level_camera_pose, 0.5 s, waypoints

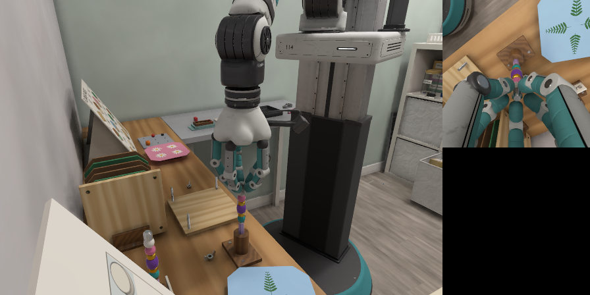R 33 268 474, -1 100 0, -90 -1 -44, 18, tips 0 -17 146, 16 -5 147, 10 14 147, -10 14 147, -16 -5 146. Camera 444, -1 38 92, 100 2 0
R508567369499600500410499456018t500500500i500500500m500500500r500500500l500500500

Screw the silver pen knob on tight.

R508567369500600500491500400019
